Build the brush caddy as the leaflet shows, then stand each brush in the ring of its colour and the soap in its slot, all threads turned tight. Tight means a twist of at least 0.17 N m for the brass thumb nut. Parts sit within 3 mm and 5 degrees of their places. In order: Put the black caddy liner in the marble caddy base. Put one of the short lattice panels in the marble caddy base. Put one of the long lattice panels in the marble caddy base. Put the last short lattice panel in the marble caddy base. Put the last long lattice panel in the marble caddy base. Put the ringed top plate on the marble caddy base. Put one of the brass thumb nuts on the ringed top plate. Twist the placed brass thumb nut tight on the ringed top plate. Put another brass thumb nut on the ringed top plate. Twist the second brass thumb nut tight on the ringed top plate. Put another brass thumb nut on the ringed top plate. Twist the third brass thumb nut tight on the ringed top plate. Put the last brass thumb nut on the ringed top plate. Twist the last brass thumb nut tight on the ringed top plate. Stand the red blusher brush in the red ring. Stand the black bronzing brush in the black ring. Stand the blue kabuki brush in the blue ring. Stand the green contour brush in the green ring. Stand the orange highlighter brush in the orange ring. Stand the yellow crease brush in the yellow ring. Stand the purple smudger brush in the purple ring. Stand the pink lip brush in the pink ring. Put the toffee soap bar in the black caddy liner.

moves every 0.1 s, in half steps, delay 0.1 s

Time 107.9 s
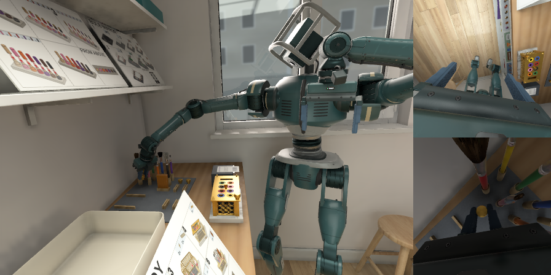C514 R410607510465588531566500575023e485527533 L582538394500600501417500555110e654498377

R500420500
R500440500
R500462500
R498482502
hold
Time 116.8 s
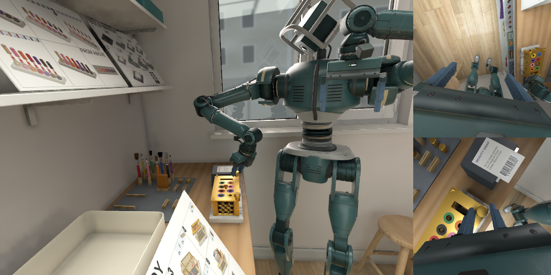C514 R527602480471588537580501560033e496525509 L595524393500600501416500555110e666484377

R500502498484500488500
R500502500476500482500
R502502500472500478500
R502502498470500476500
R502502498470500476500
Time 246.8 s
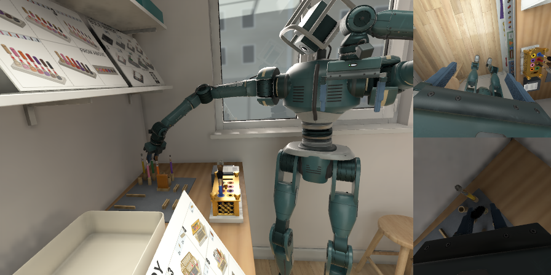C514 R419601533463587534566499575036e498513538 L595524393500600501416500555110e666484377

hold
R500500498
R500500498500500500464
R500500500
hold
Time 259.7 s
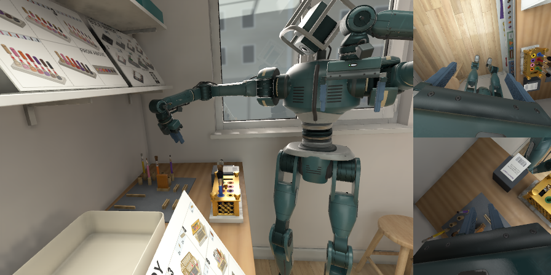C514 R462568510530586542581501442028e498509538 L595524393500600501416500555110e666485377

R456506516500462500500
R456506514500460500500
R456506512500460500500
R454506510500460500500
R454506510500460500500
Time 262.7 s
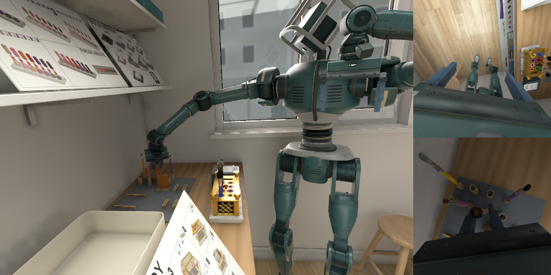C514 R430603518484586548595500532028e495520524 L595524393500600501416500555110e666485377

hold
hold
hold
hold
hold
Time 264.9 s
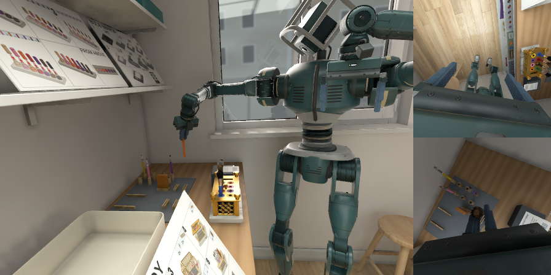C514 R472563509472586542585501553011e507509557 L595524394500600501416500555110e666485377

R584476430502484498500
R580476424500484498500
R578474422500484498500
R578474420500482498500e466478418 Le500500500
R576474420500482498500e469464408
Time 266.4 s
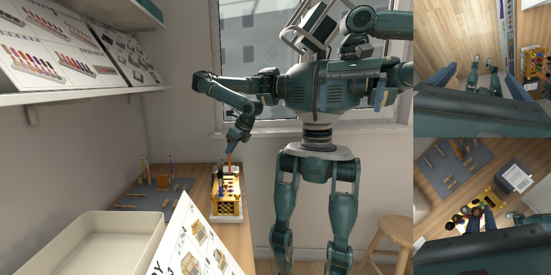C514 R519575465460586531561500579011e496499499 L595524393500600501416500555110e666485377

R500526500e498520498
hold
hold
hold
R500512500
R502524500500498498500
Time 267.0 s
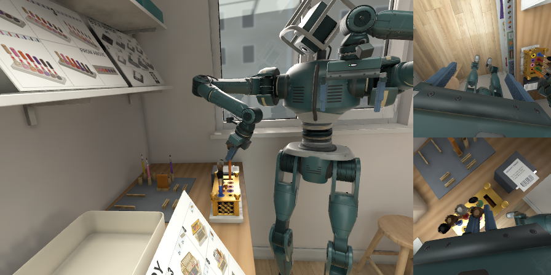C514 R519579465460586530561500579011e495502499 L595524393500600501416500555110e666485377

R502532500
R500534500
R500544500498500500500
R500552500
R500552500
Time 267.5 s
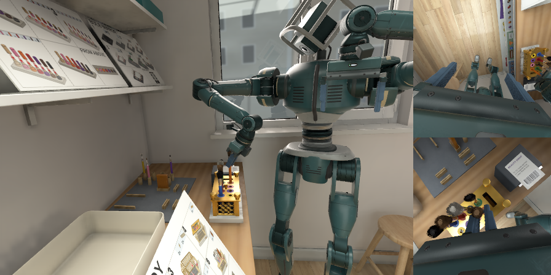C514 R519589465460587530561500579011e496508496 L595524393500600501416500555110e666485377

R500544500
R500536500
R500526500
R500514500
hold
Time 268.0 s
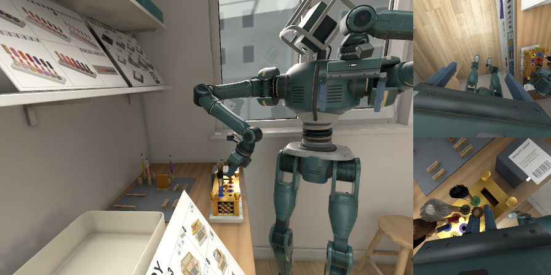C514 R519598465460587530561500579011e496512494 L595524393500600501416500555110e666485377

hold
R502500500500500500512
hold
hold
hold
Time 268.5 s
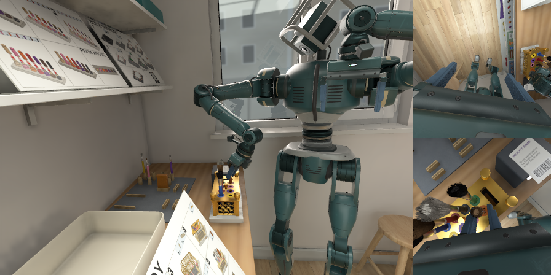C514 R519598465460587530561500579023e496512494 L595524393500600501416500555110e666485377

R500490500
R500472500
R500448500
R498426500e496458520
R498406500e498448522
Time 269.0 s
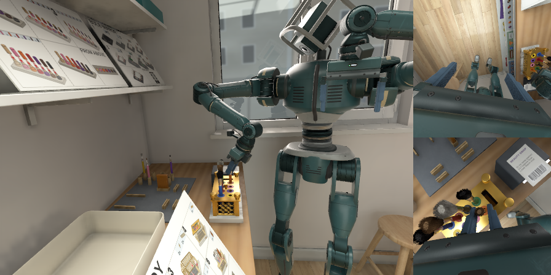C514 R519588465460587529561501579023e496507497 L595524393500600501416500555110e666485377

R496396502
R482400512502498500500
R458414526502496500500
R432440540500494500500
R414472550500490500500
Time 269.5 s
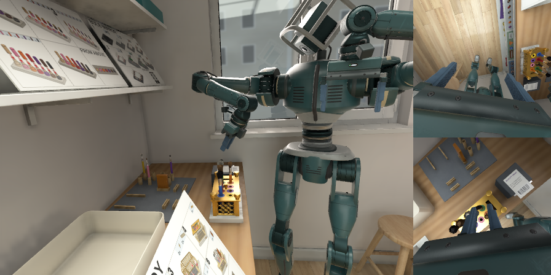C514 R511565470460587528558501581023e495497515 L595524393500600501416500555110e666485377

R406496557500488500500
R404506557500490500500
R404510557500490500500
R404510555500488500500
R406510555500488500500
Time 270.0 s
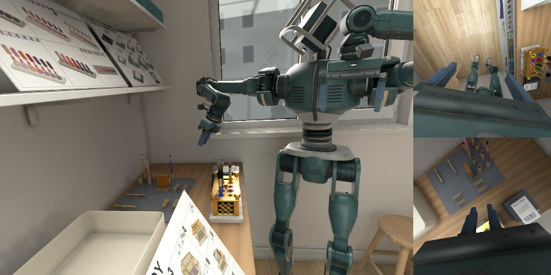C514 R484566487458588524549500587023e500506545 L595524393500600501416500555110e666485377

R404510557500490500500
R404510557500490500500
R404510557500488502500
R404510555500488502500e528524536
R406508555500488500500
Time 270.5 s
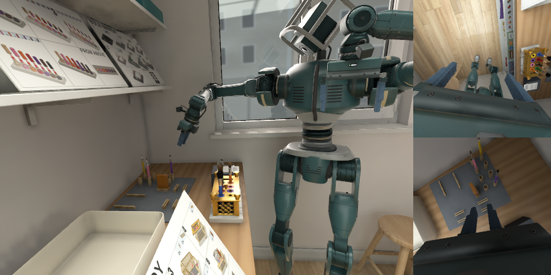C514 R461568501456588520542500591023e509513559 L595524393500600501416500555110e666485377

R404508555500488500500
R404510557500488500500
R404510555500488500500
R404508555500488500500
R404508555500488500500
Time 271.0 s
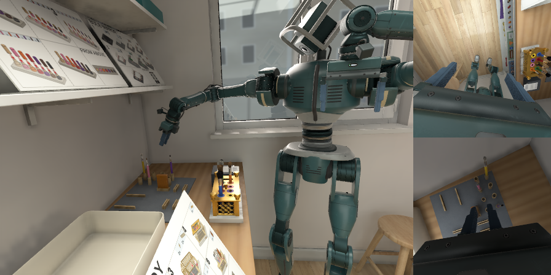C514 R434571518456588515531499595023e511514561 L595524393500600501416500555110e666485377

R404508555500490500500
R406510553500490500500
R406512551500488500500
R414524544500488500500
R428548536498490500500
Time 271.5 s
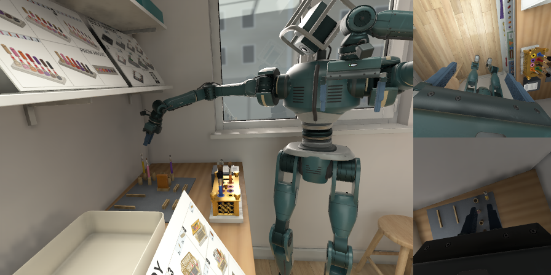C514 R413575531456589511522499598023e504510552 L595524393500600500416500555110e666485377

R448558526
R472550510500498502500
R490534498
R498516498
R500504498
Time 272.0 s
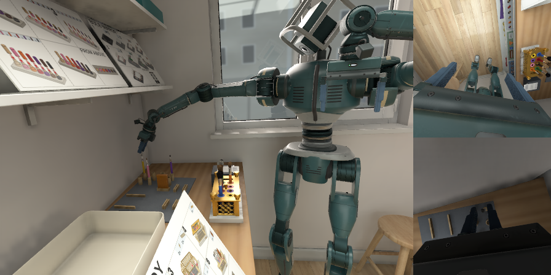C514 R406586535455589510520499598023e499511541 L595524393500600501416500555110e666485377

hold
hold
hold
R500520500
R500538500
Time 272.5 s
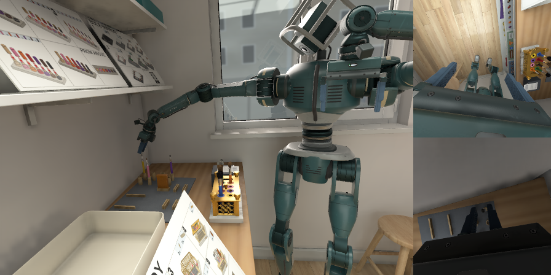C514 R406589535455589509519499598023e499511540 L595524393500600501416500555110e666485377

R500550502
R500552500
R500544500
R500532500
R500516500
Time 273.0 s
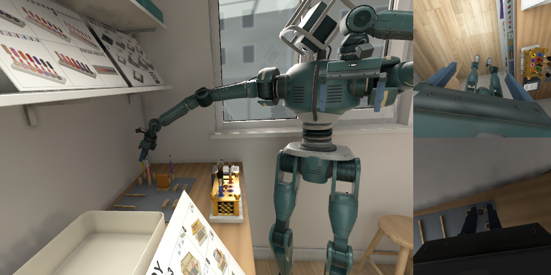C514 R406599535455589510520499598023e497517534 L595524393500600501416500555110e666485377

hold
hold
R500500500500500500477
hold
hold
hold
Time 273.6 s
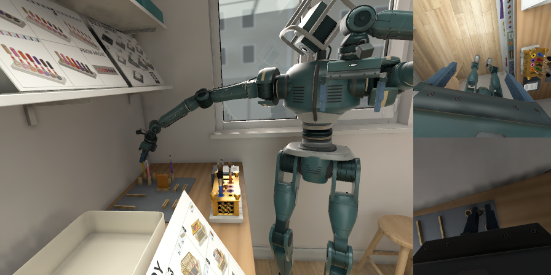C514 R405600536455589510520499598010e497518534 L595524393500600501416500555110e666485377

hold
hold
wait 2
R500482500
R500464500
R502446500
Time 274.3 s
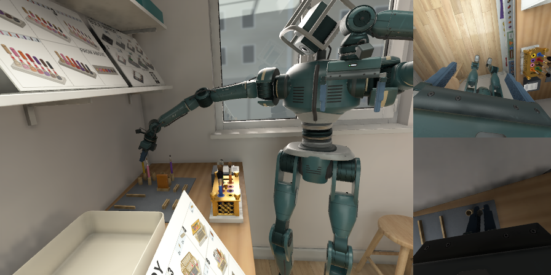C514 R405596535455589510520499598009e497515536 L595524393500600501416500555110e666485377

R502438500
R502438500
R506446498
R522460490
R536472482
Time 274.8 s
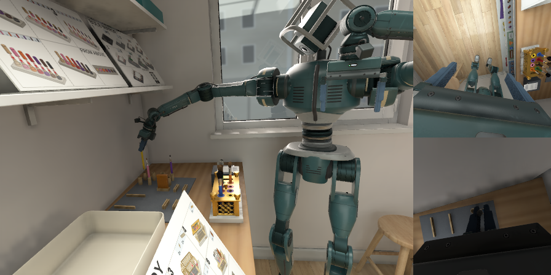C514 R409581533455589510520499598009e501510546 L595524393500600501416500555110e666485377

R550478474500498500500
R560480470
R566480466
R568478464
R572476460
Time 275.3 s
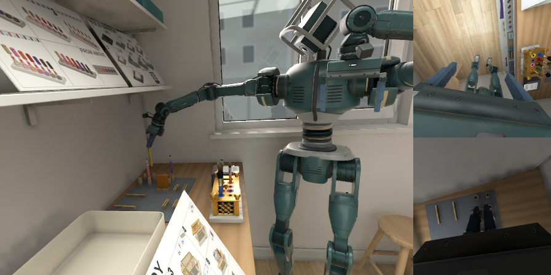C514 R425575525454588510519499598009e509512560 L595524393500600501416500555110e666485377

R578476454
R584476448500498498500
R588474446
R590472442500498498500
R590472438
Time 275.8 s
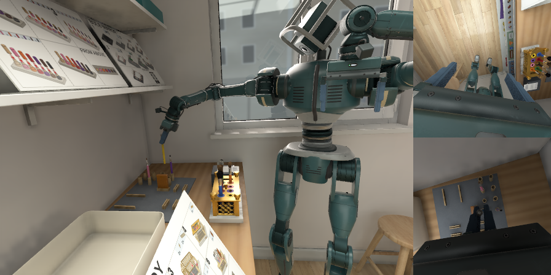C514 R444567512454588509518500598009e514512566 L595524393500600501416500555110e666485377

R588472436500498498500
R588474434
R586474432500498498500
R584474430
R582472428500498498500
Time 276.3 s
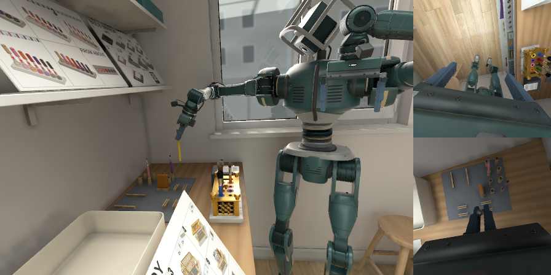C514 R467559494453588508517500598009e510510561 L595524393500600501416500555110e666485377

R582472426
R580472426502498498500
R578472424
R574472424500498500500e462472412
R572470422e465464406
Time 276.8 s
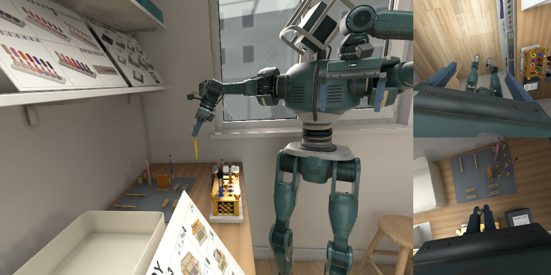C514 R487552474453588508516500599009e499506542 L595524393500600500416500555110e666484377

R572470422500498500500e471462396
R568472422e479466392
R562480428e489468396
R554492434
R550500436498498500500
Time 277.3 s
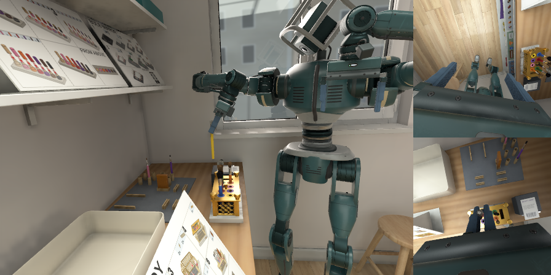C514 R504546454453588507515500599009e495497515 L595524393500600501416500555110e666485377

R548506436e510470416
R542508444e516462426
R534512452e516476438
R526526464
R518540476
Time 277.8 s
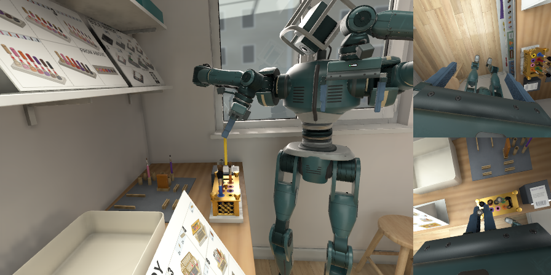C514 R514549439453588506514501599009e498492496 L595524393500600501416500555110e666485377

R508548488
R502552496
R500554500
R500554500
R500554500
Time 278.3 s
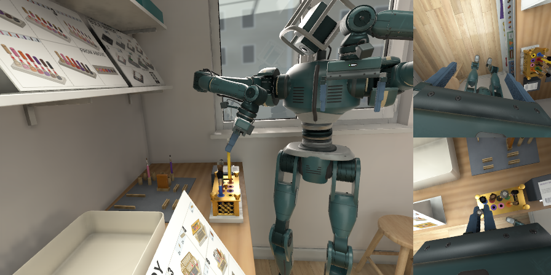C514 R515563438453588506514501599009e498498492 L595524393500600501416500555110e666485377

R500554500
R500548500
R500538500
R500522500
hold
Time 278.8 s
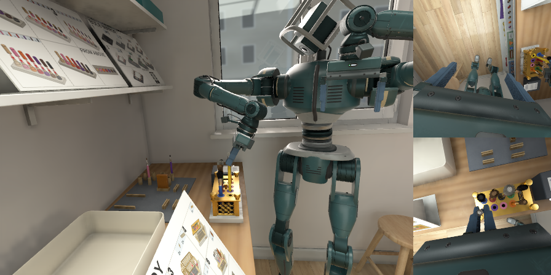C514 R515574438453588506514501599009e497503490 L595524393500600501416500555110e666485377

hold
hold
R500512500
R500524500502500500500
R500532500
R500534500
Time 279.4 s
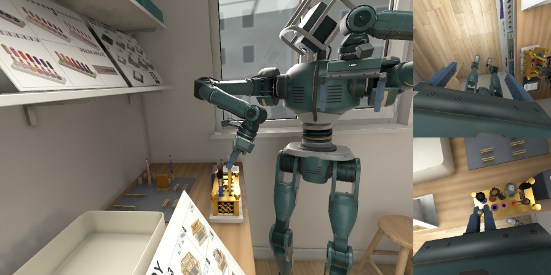C514 R515579438454588507514500599009e498505489 L595524393500600501416500555110e666485377

R500544500e504516488
R500554500
R500552500
R500544500
R500534500
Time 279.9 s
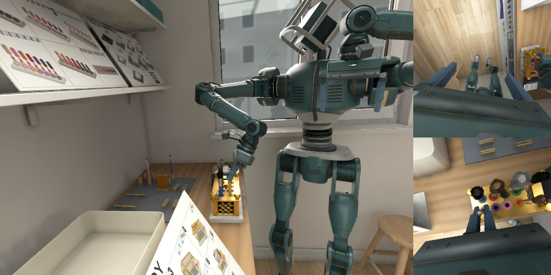C514 R515592438453588507514500599009e499511487 L595524393500600501416500555110e666485377

R502526500
R500514500
hold
R500500500
hold
R500500500500500500510
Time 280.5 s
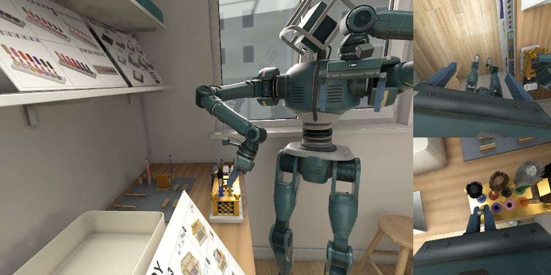C514 R515594438454588507514500599009e499513486 L595524393500600501416500555110e666485377

R500500500500500500508
hold
hold
R500496500
R500482500
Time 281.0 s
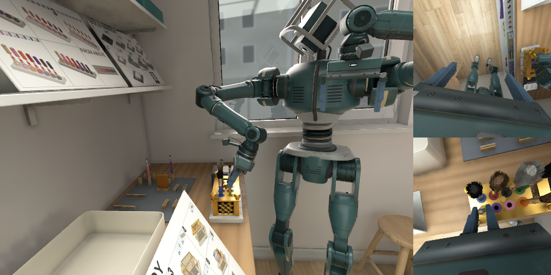C514 R515594438454588507514500599017e499513486 L595524393500600501416500555110e666485377

R500462500
R500438500
R500418500
R492406508
R482404522500504500500
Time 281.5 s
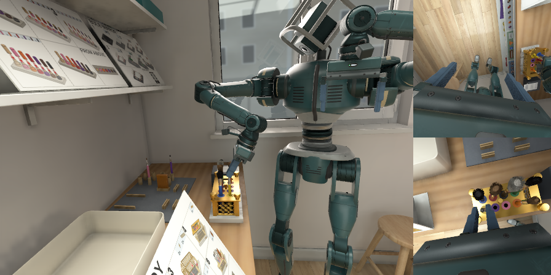C514 R515579438454588506514500599017e497504490 L595524393500600501416500555110e666485377

R464424546500510500500
R446452566500512500500e484476590
R434482578502514500500
R432502582502516500500
R432512584500518500500
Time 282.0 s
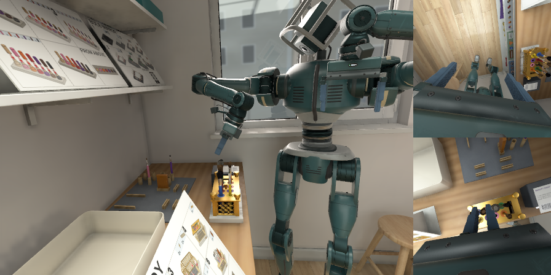C514 R501566455455588511525500597017e494500514 L595524393500600501416500555110e666485377

R432514584500516500500
R430514586500516500500
R432512584500516502503
R432512584502516502500
R432512584502516500500
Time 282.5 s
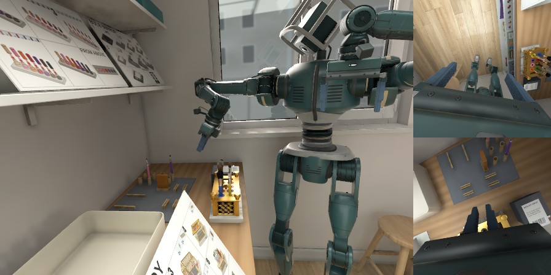C514 R483569478456588518539500592020e499506541 L595524393500600501416500555110e666485377

R430512584500516500500
R432512584500516500500
R432512584500516502500
R432512582500516502500
R432512584500516500500e530516540
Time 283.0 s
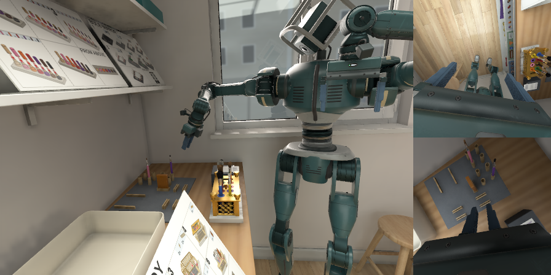C514 R467572499459588524551500586020e508511558 L595524393500600501416500555110e666485377

R434512582500516500500e526516534
R432512582500516500500e520512524
R434518580502516500500e514508516
R444538570500514502500e506502508
R456554554500510502500e498496498
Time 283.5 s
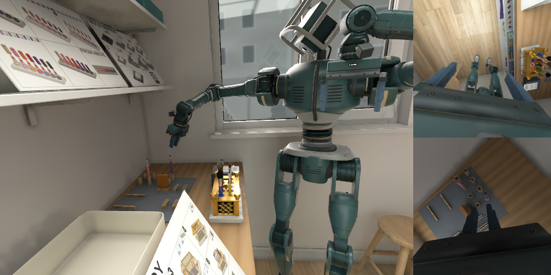C514 R450577522464588530563499578020e512513564 L595524394500600501416500555110e666485377

R474552532e494498492
R490542512500502500500
R498522502
R500508500
hold
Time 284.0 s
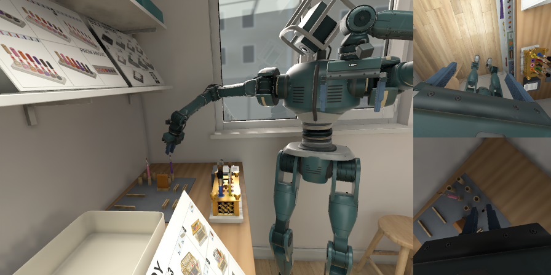C514 R445587528465588532566499575020e511513562 L595524393500600501416500555110e666485377

hold
R502518500
R502536500
R502548500
R502550500
